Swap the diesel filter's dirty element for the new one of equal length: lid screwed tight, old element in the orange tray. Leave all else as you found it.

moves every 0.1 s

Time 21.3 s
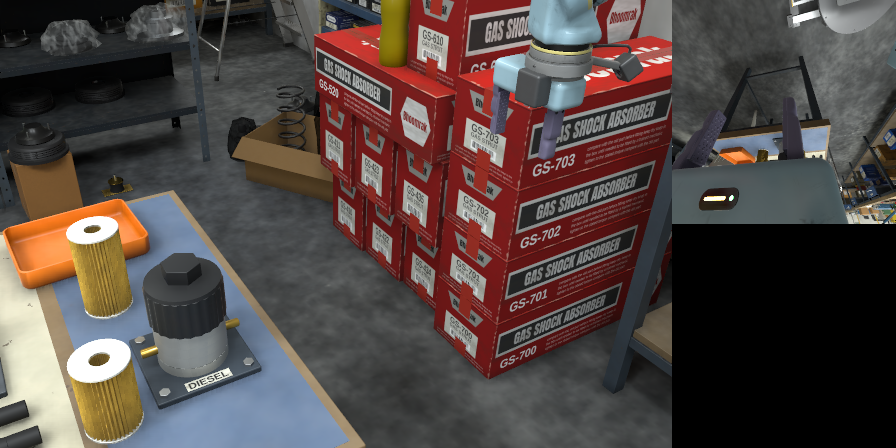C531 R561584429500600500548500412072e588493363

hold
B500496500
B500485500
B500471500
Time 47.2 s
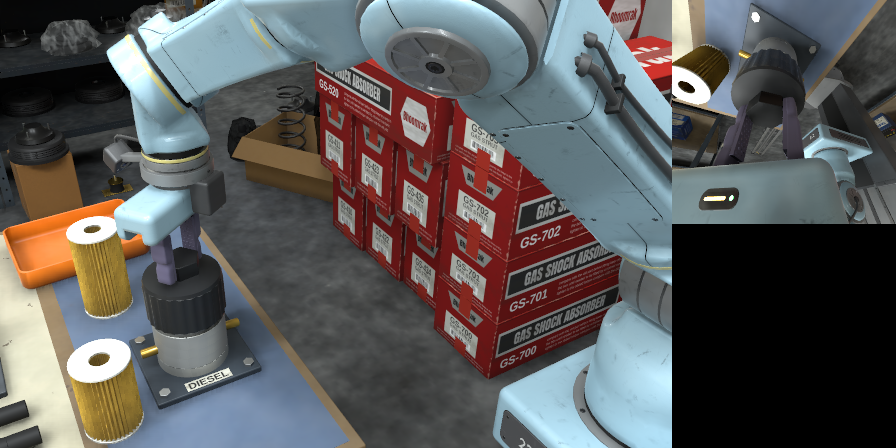C531 R461600399500600500540500592035e516519346

R499499501500490500500
R497499501500480500500
R496499500500469500500
R494498500500459500500
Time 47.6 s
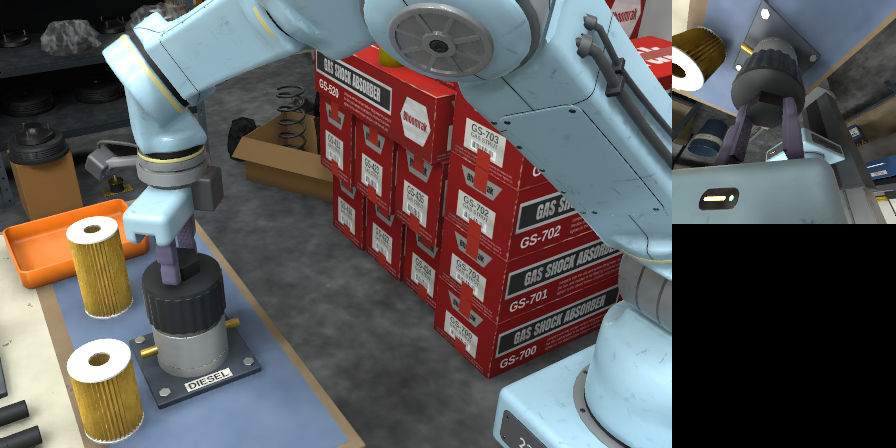C531 R460600400500600500513500599035e517517350

R493498499500449501500
R492497497500444501500
R493497495500442501500
R494497494500441501500
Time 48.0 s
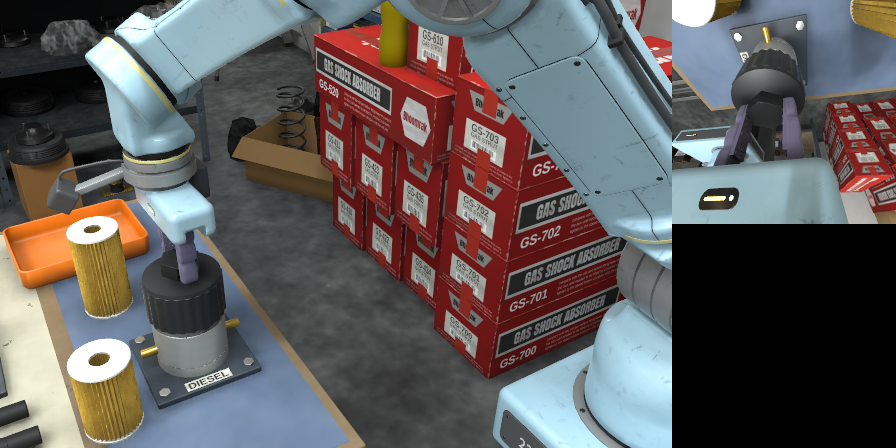C531 R457600399501600500437500578035e519513359

R495497493500441501500
R497497492500441501500
R499497491499442501500
R501497491499441500500
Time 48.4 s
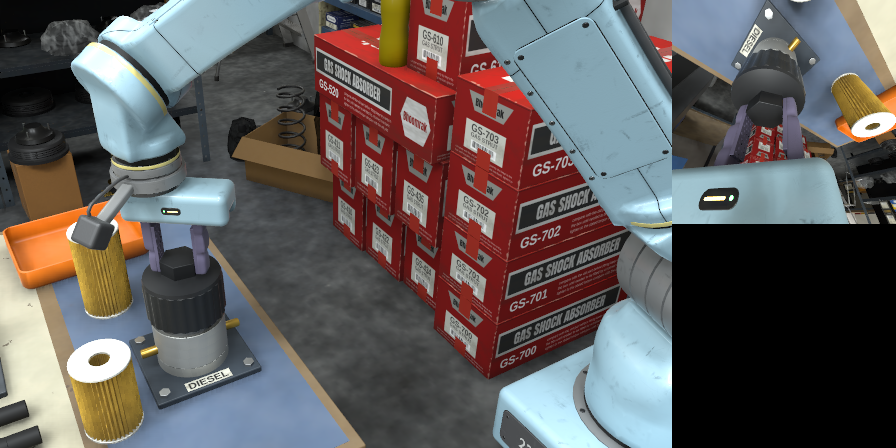C531 R455600395500600500400500502035e521510367

R503497491500441500500
R505497492500441501500
R506497493500441501500
R507497495500441500500
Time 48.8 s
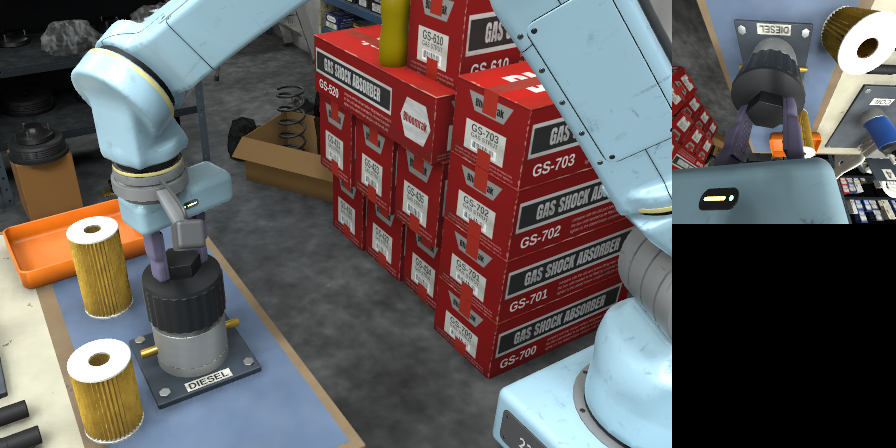C531 R456600392500600500428500431035e525507373

R508497497500442500500
R509497498500441501500
R509497500500443500500
R509497502500443500500
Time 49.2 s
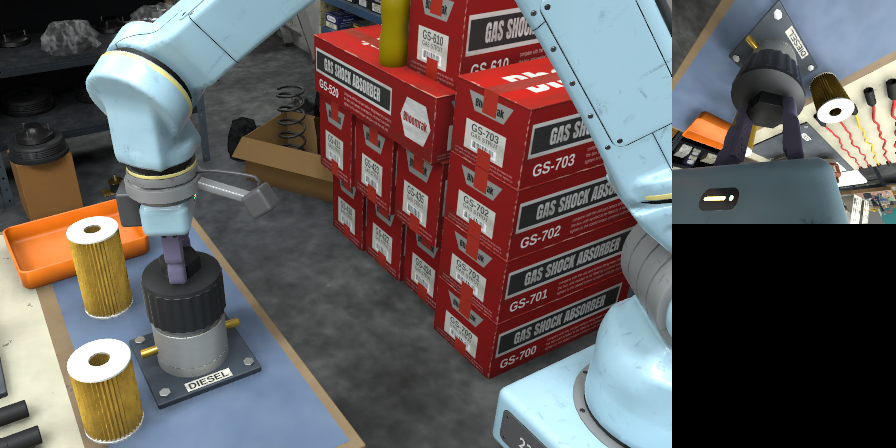C531 R460599391501600500516500401035e528504380

R508497504500444500500
R507497505500444500500
R506497506500445500500
R504497507500446500500
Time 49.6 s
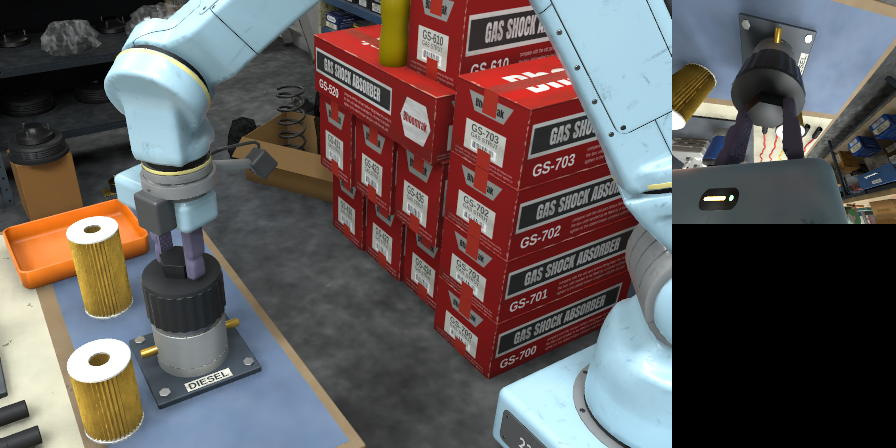C531 R463599393500600500579500438035e531503386

R503497507500447500500
R501497508500447500500
R500497507500449500500
R499497506500455500500
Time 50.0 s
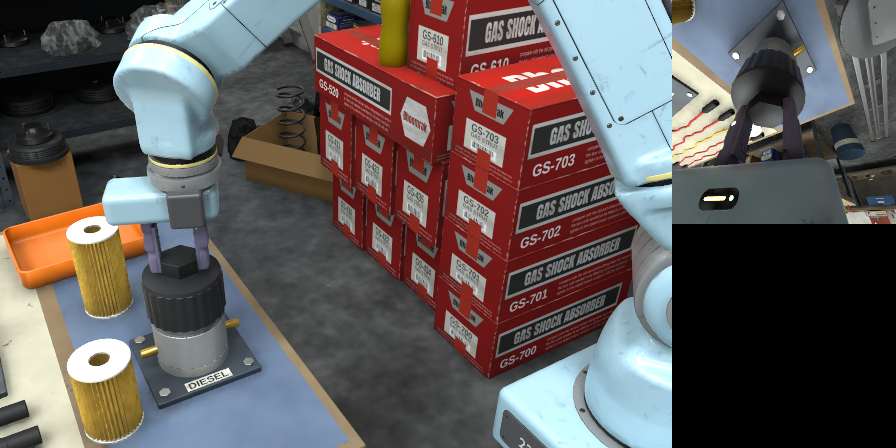C531 R464599396500600500598500521035e532503393

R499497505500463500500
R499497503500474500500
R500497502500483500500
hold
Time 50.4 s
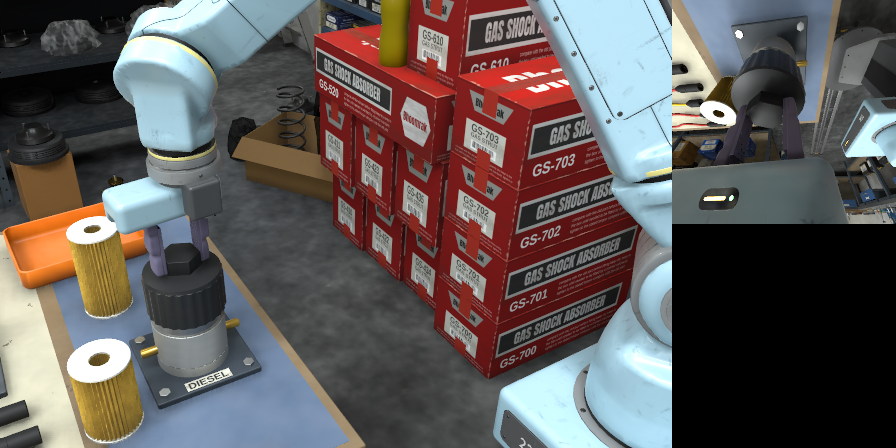C531 R463598398500600500580500559035e533504397

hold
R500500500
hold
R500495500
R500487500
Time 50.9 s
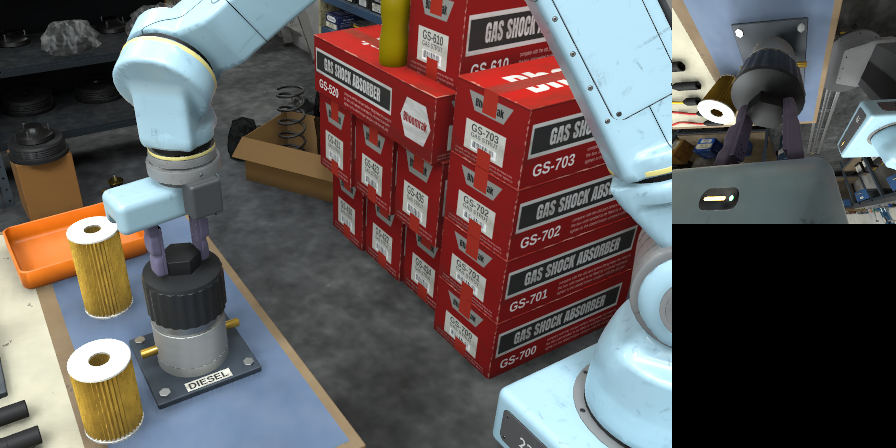C531 R463598398500600500580500560035e533504397

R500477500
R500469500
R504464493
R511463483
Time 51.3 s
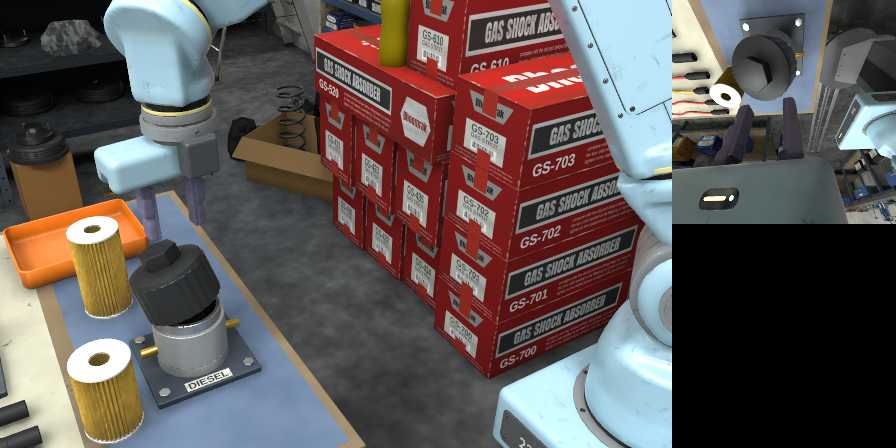C531 R464586397500600500580500560035e538500395

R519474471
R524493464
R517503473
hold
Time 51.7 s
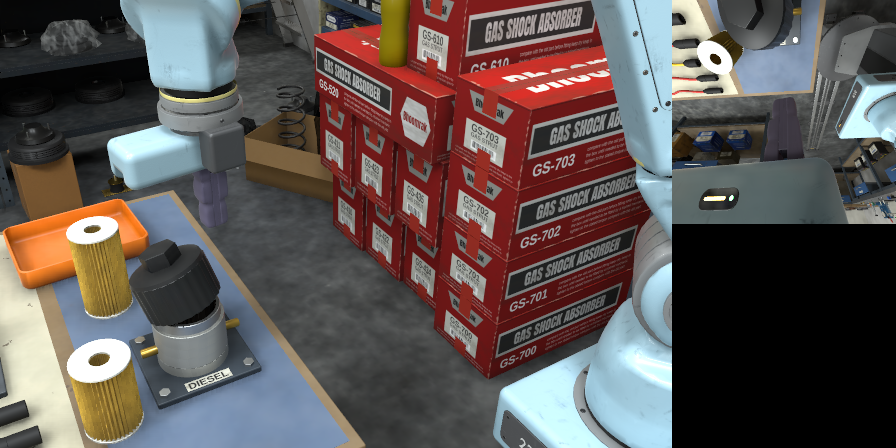C531 R472580384500600500580500560000e546496388

R500501500
hold
R500500500500500500540
R496500504499500498540
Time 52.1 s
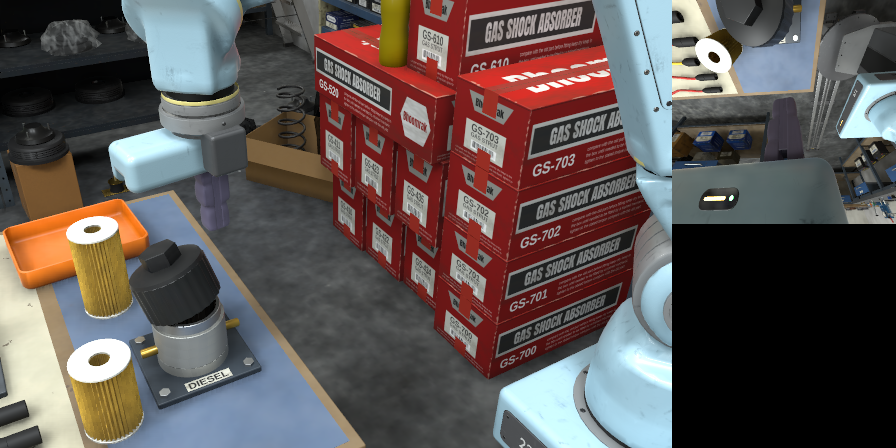C531 R472580384500600500580500560000e546496388

R491500509498499495540
R481501518497499490540
R472504527496498485529
R469507530495498483500
